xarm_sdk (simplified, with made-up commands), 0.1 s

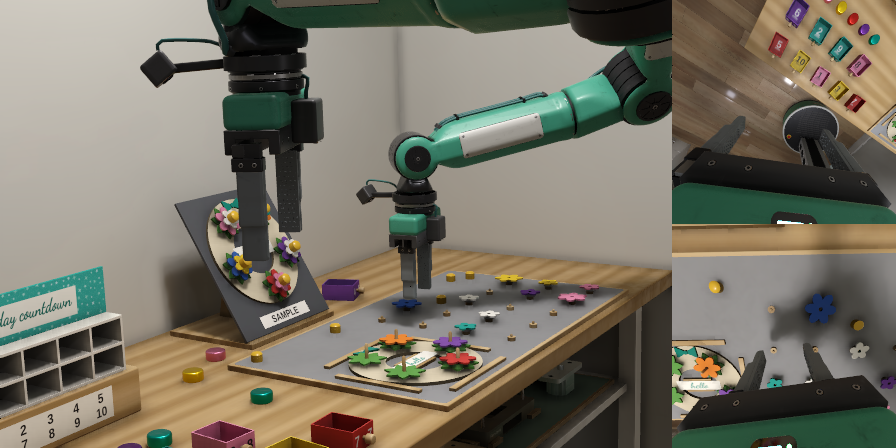R 438 -409 70, 0 0 -100, -25 -97 0, 55. L 467 362 310, 0 0 -100, 0 -100 0, 110. Base. Camera 236 1246 483, 19 -96 -18, -98 -19 -4
right.set_servo_cartesian([438.0, -409.3, 70.1, 180.0, 0.2, -14.2])
right.set_gripper_position(426)
left.set_servo_cartesian([466.9, 362.2, 310.3, 179.9, 0.1, 0.0])
left.set_gripper_position(850)
base.move(0.0, 0.0, 0.0)

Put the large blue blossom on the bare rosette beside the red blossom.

right.set_servo_cartesian([454.9, -457.9, 63.3, 179.9, 0.2, -6.2])
left.set_servo_cartesian([466.9, 362.0, 310.3, 179.9, 0.1, 0.0])
base.move(0.1, 0.1, 0.0)
